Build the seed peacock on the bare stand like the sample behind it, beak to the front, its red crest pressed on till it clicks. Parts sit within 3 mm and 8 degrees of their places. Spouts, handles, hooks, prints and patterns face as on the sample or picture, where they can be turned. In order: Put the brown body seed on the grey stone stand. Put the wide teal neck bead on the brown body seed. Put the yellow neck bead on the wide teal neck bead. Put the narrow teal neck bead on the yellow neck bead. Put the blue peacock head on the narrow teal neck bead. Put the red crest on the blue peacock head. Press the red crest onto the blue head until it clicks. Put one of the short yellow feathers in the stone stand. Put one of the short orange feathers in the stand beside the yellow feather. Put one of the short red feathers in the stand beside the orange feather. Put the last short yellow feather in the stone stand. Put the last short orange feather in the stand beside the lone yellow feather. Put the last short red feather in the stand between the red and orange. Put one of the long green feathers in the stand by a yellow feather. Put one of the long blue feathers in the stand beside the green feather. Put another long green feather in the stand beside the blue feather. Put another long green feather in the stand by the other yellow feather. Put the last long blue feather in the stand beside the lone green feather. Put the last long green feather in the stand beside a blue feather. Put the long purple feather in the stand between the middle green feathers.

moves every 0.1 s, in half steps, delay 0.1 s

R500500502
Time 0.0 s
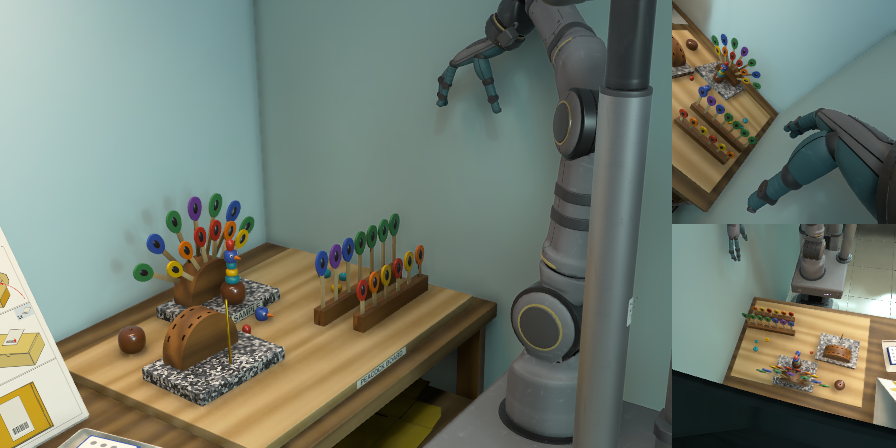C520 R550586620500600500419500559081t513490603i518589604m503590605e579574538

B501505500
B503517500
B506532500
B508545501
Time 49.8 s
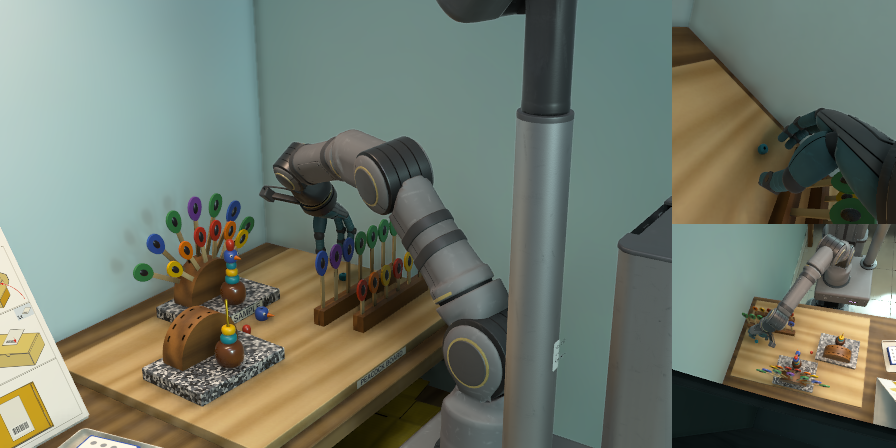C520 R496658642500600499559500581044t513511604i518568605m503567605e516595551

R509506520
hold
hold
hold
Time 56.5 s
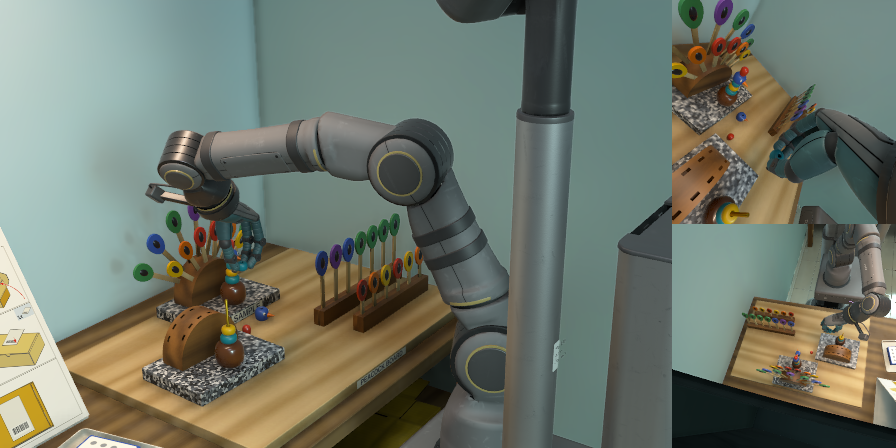C520 R459633566500600500558500581011t513528604i517552605m503550605e520580518

R478518440t499508498
R487516462
R494510483
R499504496
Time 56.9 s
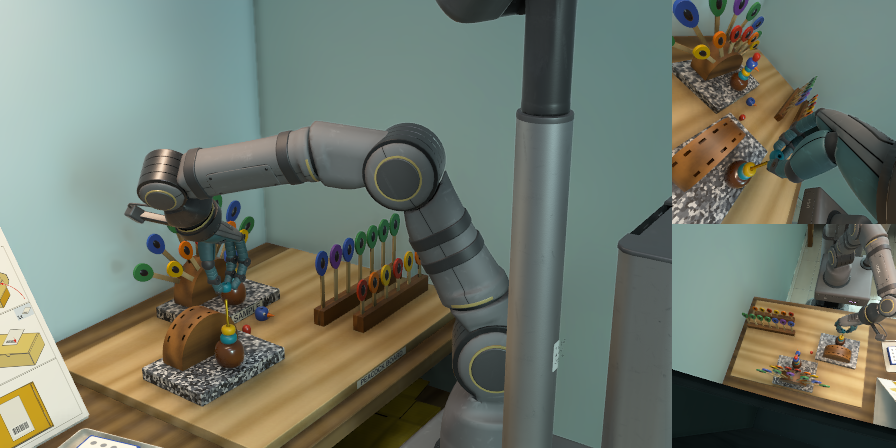C520 R455636558500600500558500581011t512528604i517552605m503551605e518580516

hold
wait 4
R501500504
hold
hold
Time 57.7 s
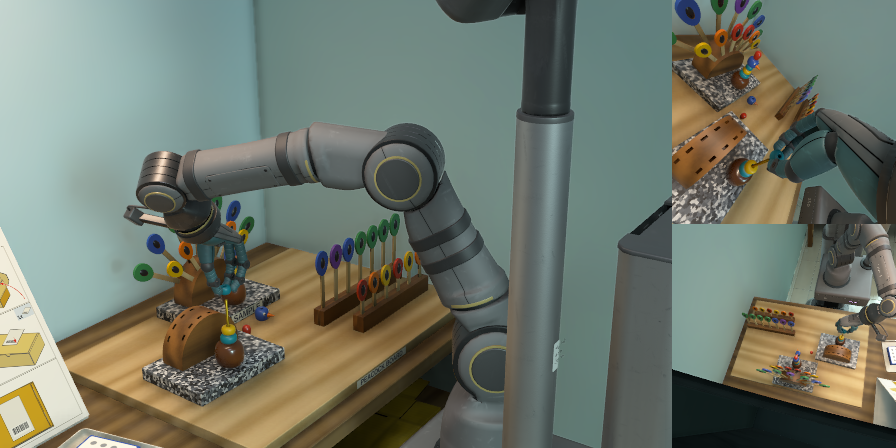C520 R455636558500600500558500581011t512528604i517552605m503551605e518580516

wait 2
R500502502495500503500
R498504502493500507500
R500504502493500505500
R500506502
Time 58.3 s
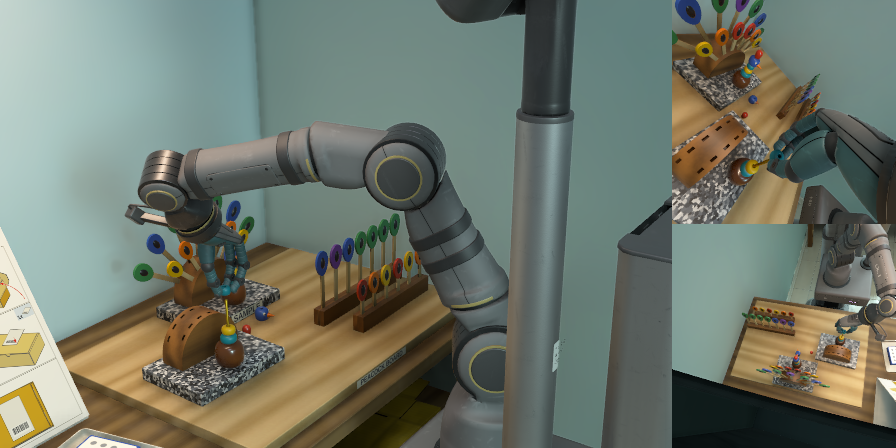C520 R455637558497600497558504581011t512528604i517552605m503551605e519580517

R500506502
R500506502
hold
R500504500
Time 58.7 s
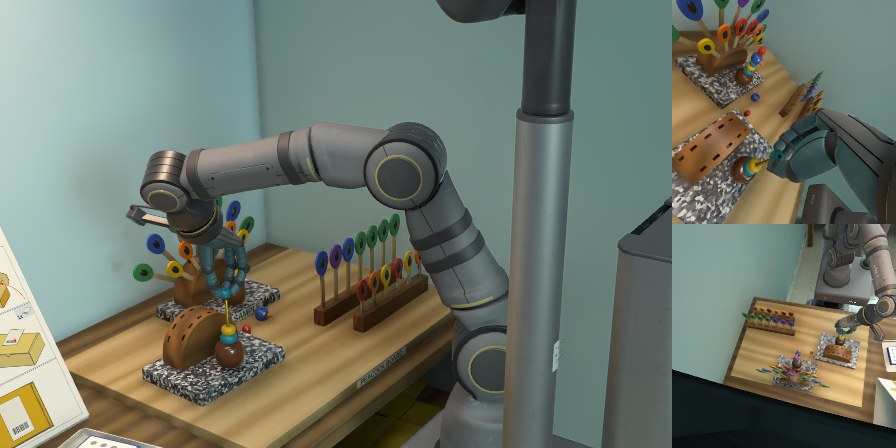C520 R455638558497600496558505581011t512528604i517552605m503551605e519580517

hold
R500504502t501509497
R502504502
R502506502
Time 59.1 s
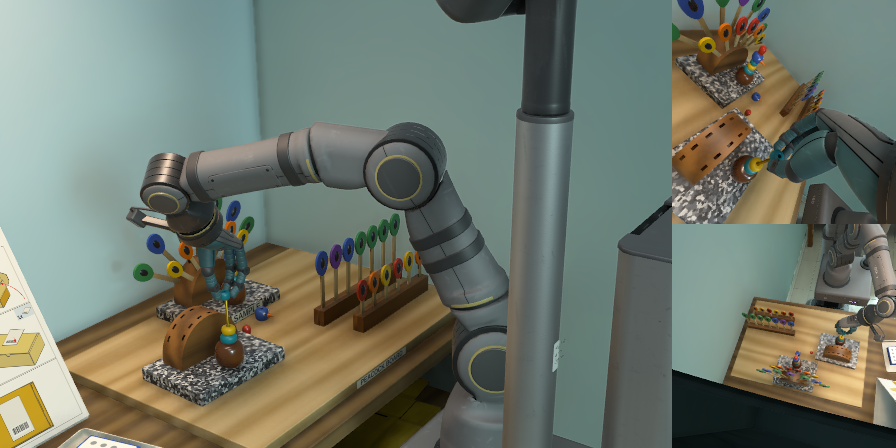C520 R455639558497600497558505581011t512528604i517552605m503551605e518580517

R502506502
R500508502
R500508502
R500506502
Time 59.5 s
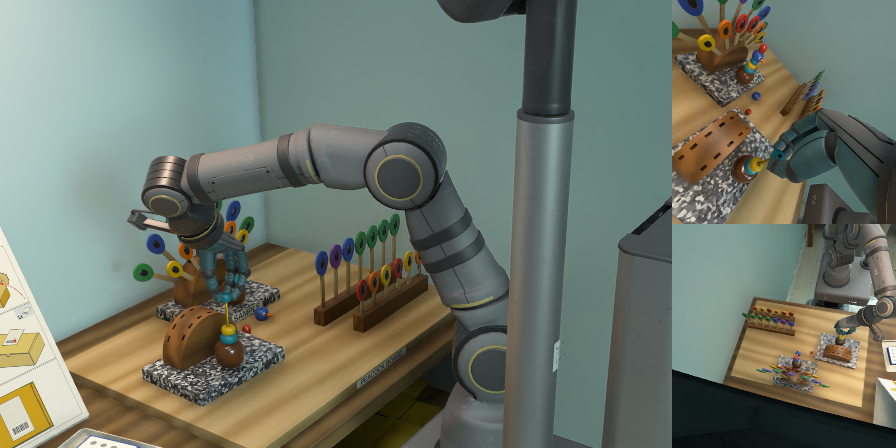C520 R455640558497600497558505581011t512528604i517552605m503551605e518580517

R500504502
hold
hold
hold
